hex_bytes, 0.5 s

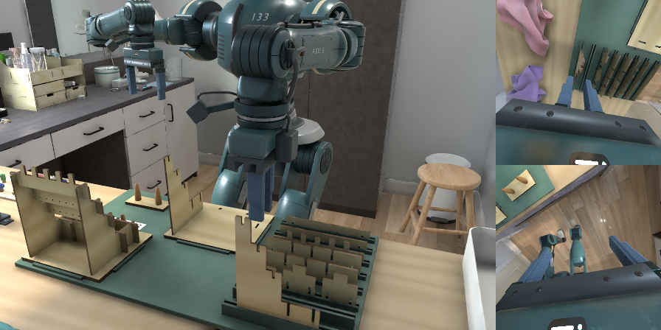R -282 245 1148, 0 100 0, -79 0 61, 110. L 15 271 514, -1 100 0, 38 1 92, 20. Base. Camera 487, 0 38 93, 100 1 0

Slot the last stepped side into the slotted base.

8008008008008008000007F4803A38800800800D0F800800800
